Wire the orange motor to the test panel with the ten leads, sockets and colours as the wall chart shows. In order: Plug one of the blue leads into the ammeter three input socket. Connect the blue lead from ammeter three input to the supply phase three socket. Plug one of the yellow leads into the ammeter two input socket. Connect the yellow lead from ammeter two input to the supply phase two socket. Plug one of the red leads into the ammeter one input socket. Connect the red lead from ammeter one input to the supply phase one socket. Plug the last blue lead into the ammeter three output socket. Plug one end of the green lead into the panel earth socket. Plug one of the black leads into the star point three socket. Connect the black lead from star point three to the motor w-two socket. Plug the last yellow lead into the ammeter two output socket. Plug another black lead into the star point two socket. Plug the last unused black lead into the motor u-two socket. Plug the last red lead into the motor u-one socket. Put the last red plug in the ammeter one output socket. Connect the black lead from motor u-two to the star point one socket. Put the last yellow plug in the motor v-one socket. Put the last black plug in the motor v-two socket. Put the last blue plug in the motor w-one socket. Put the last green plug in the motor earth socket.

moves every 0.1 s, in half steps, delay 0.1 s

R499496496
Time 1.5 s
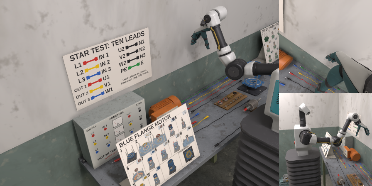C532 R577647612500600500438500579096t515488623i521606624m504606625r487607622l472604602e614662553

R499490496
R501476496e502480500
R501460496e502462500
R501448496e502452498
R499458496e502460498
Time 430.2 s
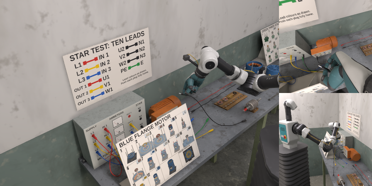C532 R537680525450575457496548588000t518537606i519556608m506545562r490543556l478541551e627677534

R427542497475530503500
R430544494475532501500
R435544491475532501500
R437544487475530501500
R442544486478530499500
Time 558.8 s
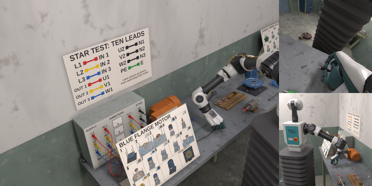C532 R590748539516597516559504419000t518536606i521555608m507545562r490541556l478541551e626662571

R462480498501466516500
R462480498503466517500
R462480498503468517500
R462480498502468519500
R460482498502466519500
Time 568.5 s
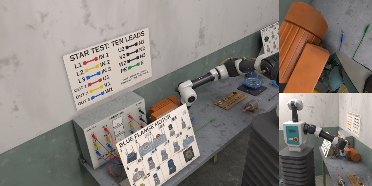C532 R525741548426564479553574542000t517536606i519555608m507545563r490543555l478542551e617666568

Rt500499500i500501500
R507494493t500496501i500503500
R517492487t500494501i499505500
R529488479t500491501i498510499m500499505r500498504l501499504
R534488472t501496500i499507499m500499506l500499503
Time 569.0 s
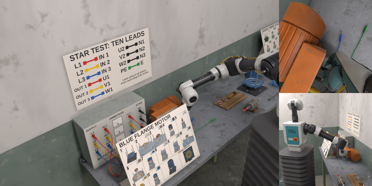C532 R528741547426564480553574542006t516532606i518559608m507545563r490543555l478542551e617664569

R535488468m500500506r500498507l501498506
R533492468m500500506r500499504l500500503
R528492471m500499505l500500503
R523494476r500500502l500500502
R515494485m500500502r500500502
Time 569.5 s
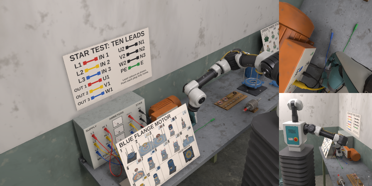C532 R536739540426564480553574542011t517529606i518565607m507544573r490541562l478540557e618656572

R508496489498500500500r500500502
Rr500500502l501500501
hold
hold
Rl500499501
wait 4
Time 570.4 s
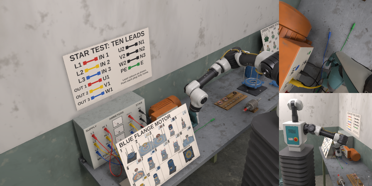C532 R537738538426564479553574542011t517529606i518565607m507544574r490541566l478539560e618654572

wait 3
R504500489
R507500485
R504500489
R496500499
R488502508
R483502515
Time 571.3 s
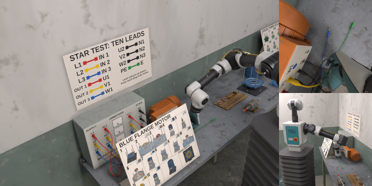C532 R538739537426564479553574542011t517529606i518565607m507544574r490541566l478539560e618656572

R475502521
R470502527
R466506528
R464506527
R469506520
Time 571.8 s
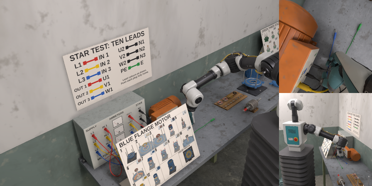C532 R531740543426564479553574542011t517529606i518565607m507544574r490541566l478539560e618661570

R477504514
hold
R496498501
hold
Rt500505500i500496500
hold
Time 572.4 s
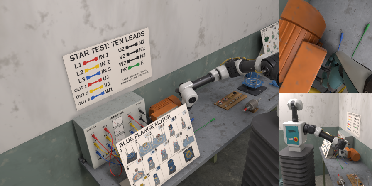C532 R526742547426564479553574542011t517529606i518565607m507544574r490541566l478539560e618666568

Ri500496500
Ri500495500
Rt500501500
Rt500501500i500495500
Rt500502500i500495500
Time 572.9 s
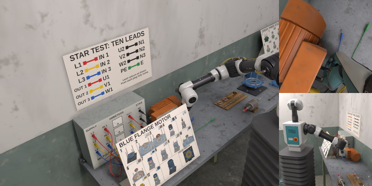C532 R526742547426564479553574542002t517534606i518559608m507544574r490541566l478539560e618666568

Rt500503500i500499500
Rt501502498i501497498
Rt501510494i502490493m500500498r500500498l501501498
Rt502516490i503483489m500500497r500500497
Rt502518489i504483488l501501497
